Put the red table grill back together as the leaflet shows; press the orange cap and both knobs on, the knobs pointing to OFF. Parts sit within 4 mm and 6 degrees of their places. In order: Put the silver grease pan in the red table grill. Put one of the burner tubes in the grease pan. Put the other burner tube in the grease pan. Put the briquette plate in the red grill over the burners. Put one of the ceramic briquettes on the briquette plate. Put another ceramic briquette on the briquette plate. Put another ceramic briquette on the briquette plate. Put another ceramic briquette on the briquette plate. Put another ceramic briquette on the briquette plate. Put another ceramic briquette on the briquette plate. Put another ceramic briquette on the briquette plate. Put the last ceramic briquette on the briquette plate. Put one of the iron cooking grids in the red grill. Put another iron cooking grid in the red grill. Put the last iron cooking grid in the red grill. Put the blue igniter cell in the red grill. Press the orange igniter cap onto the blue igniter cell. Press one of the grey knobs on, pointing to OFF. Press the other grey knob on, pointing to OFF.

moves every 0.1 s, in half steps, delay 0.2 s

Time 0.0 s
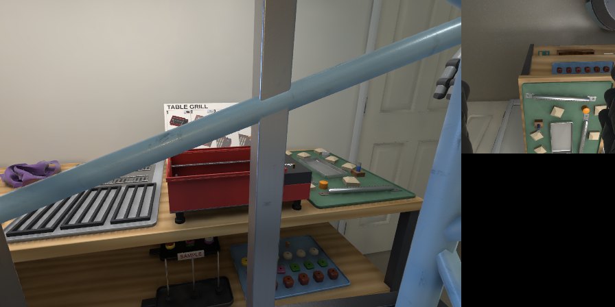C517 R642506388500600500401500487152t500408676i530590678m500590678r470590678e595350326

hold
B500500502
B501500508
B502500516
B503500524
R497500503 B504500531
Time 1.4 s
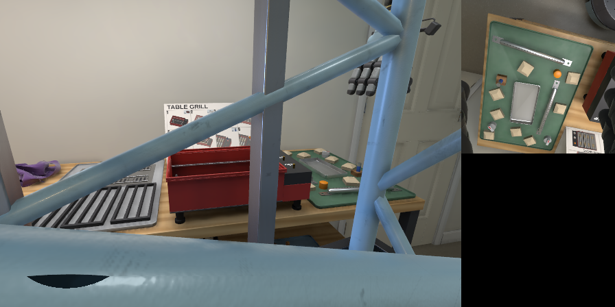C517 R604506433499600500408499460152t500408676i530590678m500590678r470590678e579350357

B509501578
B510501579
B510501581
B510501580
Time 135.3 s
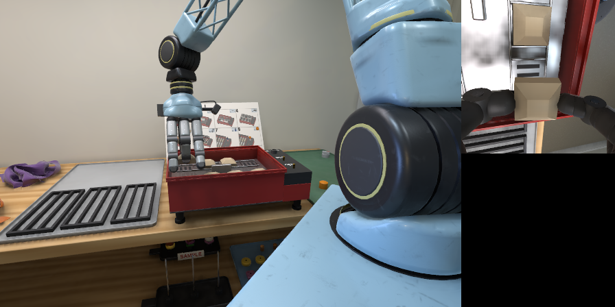C517 R470554405506596471520471406041t500465657i530606671m500530660r470598675e542412379

R500544500t500501500m500498499
R500530500t500499500i500501500m500501500r500501500
R501516497500500500500r500501500
R500510500t500499500
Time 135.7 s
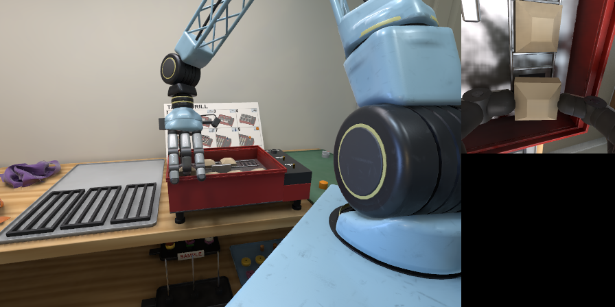C517 R470562405506595468520467408042t500465658i530604673m500530660r470597675e540417386

Rt500499500m500501500
R500502500i500509494m500503500r500512492
Ri500514490r500519488
R500500500i500511492r500520487
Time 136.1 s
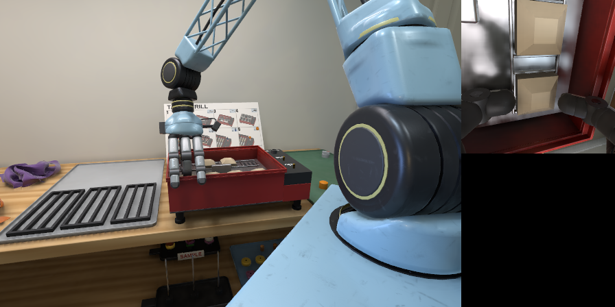C517 R470564404506595468520467408045t500464657i530608670m500532660r470601674e540418388

Ri500507494r500514490
Ri500506495r500507494
R500498500r500504496
R500490500r500503497
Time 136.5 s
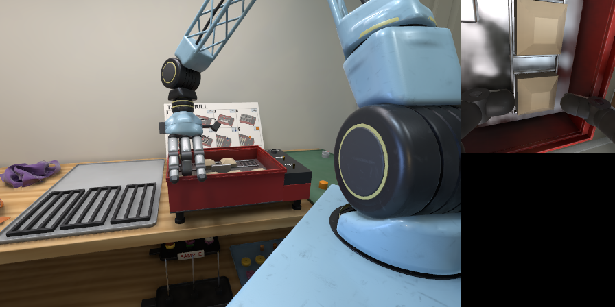C517 R470564404506595468520467408047t500464657i530619662m500534660r470622660e539418388

R502476499t500498503i500503497m500502502
R508454503500502500500t500498502m500503503
R515438509500506500500t500499502i500502498
R534434518502514499500t500499501i500504496m500501501
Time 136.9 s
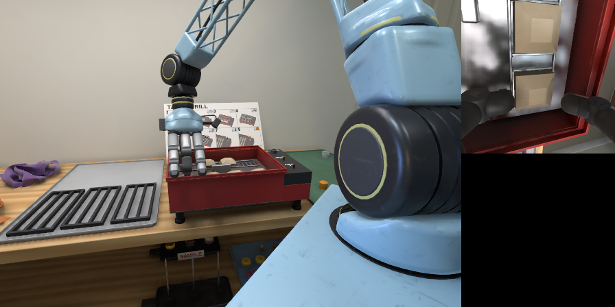C517 R470559405506595468519468407051t500462659i530622659m500536662r470624657e541415385

R553440527502522499500
R570456535503530501500t500500501
R578474540503534501500
R580488544502538499500
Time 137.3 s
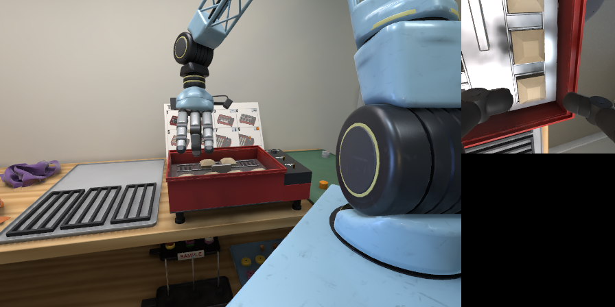C517 R478547409502595469508469405052t500461660i530622659m500537663r470624657e546410375

R578496545504538498500
R579504542504538498500
R578508540504538498500
R577510543506538498500
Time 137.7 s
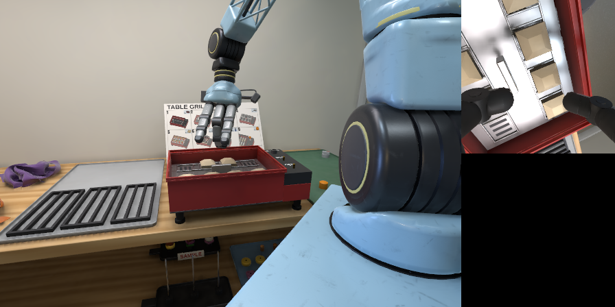C517 R497545419493596472478472407052t500462661i530622659m500537663r470624657e554406365

R577510543506538498500
R579508542503538497500
R579508542503538497500
R577510543505538496500
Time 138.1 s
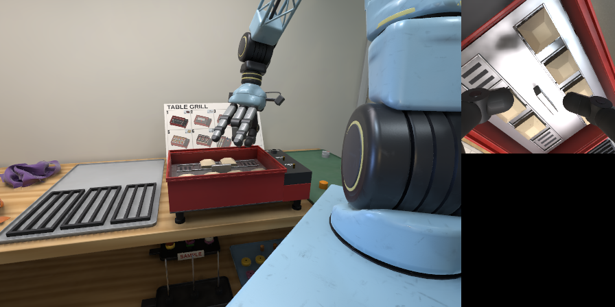C517 R514547429487597478452474416052t500462661i530622659m500537663r470624657e558405363

R577510541505538496500
R577510541505538496500
R579510542503538497500
R579510542503538497500
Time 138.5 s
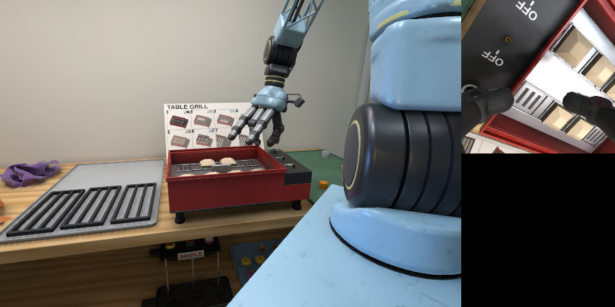C517 R530550438484597484430478432052t500462661i530622659m500537663r470624657e562405364

R577510541505538496500
R577510541504538494500
R577508541502538495500
R577510543502538495500
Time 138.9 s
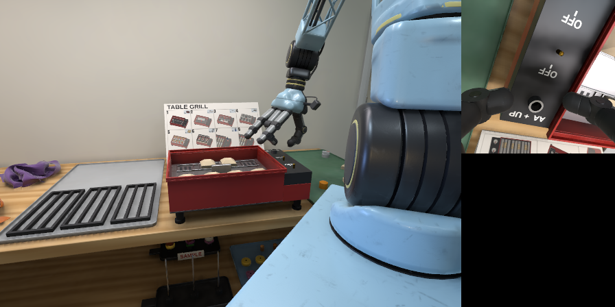C517 R546552447483598491413481454052t500462661i530622659m500537663r470624657e566407367

R577510543502538495500
R577508541502538495500
R577510541502538495500
R577510541502538495500
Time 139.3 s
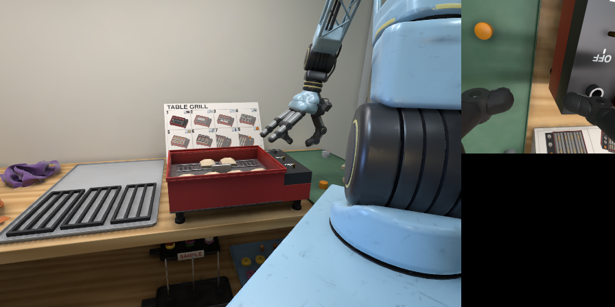C517 R563554456484599496403484481052t500462661i530622659m500537663r470624657e570409371

R575508542502538495500
R576508544500538496500e523518527
R576510544500538496500
R577512543500538496500
